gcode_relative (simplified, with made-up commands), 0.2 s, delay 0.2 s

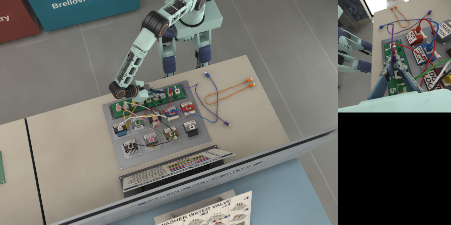R 372 -299 67, 1 77 -64, 100 -2 0, 11. Base. Camera 1027 -538 1550, -34 15 -93, 34 94 3

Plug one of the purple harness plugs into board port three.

G91 G1 X0.0 Y-1.3 Z-2.4 A0.0 B0.0 C0.0 S0.0
